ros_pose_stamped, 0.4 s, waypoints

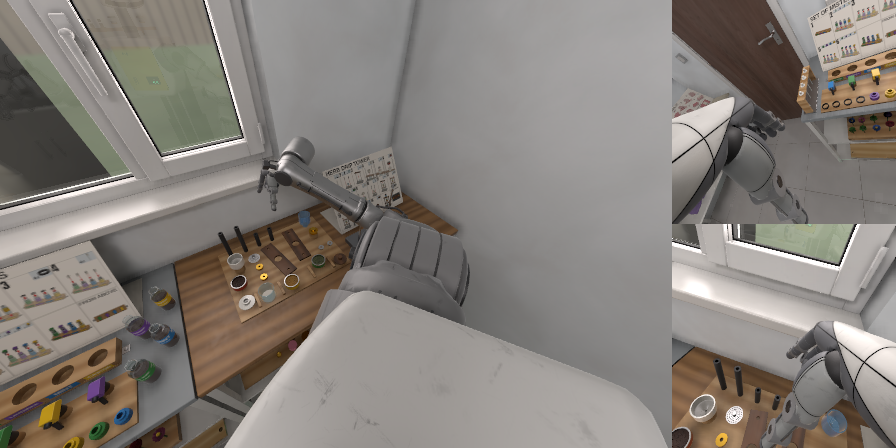R 562 -546 296, 22 34 -91, 84 -54 0, 72, tips 9 -10 133, 17 110 135, 7 47 80, -11 43 72. L 451 510 372, 0 0 -100, -100 0 0, 104, tips 9 10 133, 25 -112 135, 6 -113 135, -11 -113 131. Base. Head -66 44. Camera 86 -75 774, 29 -66 -70, -91 -40 0
right_pose: {position: {x: 0.5617, y: -0.5456, z: 0.2964}, orientation: {x: -0.859, y: -0.468, z: -0.182, w: 0.100}}
right_gripper: {position: 0.0722}
right_thumb: {thumb_x: 0.0088, thumb_y: -0.0098, thumb_z: 0.1331}
right_index: {index_x: 0.0166, index_y: 0.1104, index_z: 0.1349}
right_middle: {middle_x: 0.0067, middle_y: 0.0468, middle_z: 0.0804}
right_ring: {ring_x: -0.0112, ring_y: 0.0433, ring_z: 0.0718}
left_pose: {position: {x: 0.4513, y: 0.5102, z: 0.3722}, orientation: {x: -0.707, y: 0.708, z: 0.001, w: 0.001}}
left_gripper: {position: 0.1037}
left_thumb: {thumb_x: 0.0088, thumb_y: 0.0100, thumb_z: 0.1331}
left_index: {index_x: 0.0249, index_y: -0.1124, index_z: 0.1349}
left_middle: {middle_x: 0.0065, middle_y: -0.1126, middle_z: 0.1353}
left_ring: {ring_x: -0.0113, ring_y: -0.1133, ring_z: 0.1313}
base: {forward: 0.0000, left: 0.0000, turn_left: 0.000}
head: {pan: -1.155, tilt: 0.769}

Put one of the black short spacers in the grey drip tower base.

right_pose: {position: {x: 0.5594, y: -0.5433, z: 0.2829}, orientation: {x: -0.857, y: -0.471, z: -0.181, w: 0.101}}
right_gripper: {position: 0.0498}
right_thumb: {thumb_x: 0.0118, thumb_y: 0.0067, thumb_z: 0.1340}
right_index: {index_x: 0.0162, index_y: 0.0954, index_z: 0.1360}
right_middle: {middle_x: 0.0067, middle_y: 0.0468, middle_z: 0.0803}
right_ring: {ring_x: -0.0111, ring_y: 0.0434, ring_z: 0.0722}
left_pose: {position: {x: 0.4514, y: 0.5103, z: 0.3721}, orientation: {x: -0.707, y: 0.708, z: 0.000, w: 0.001}}
base: {forward: 0.0000, left: 0.0002, turn_left: 0.000}
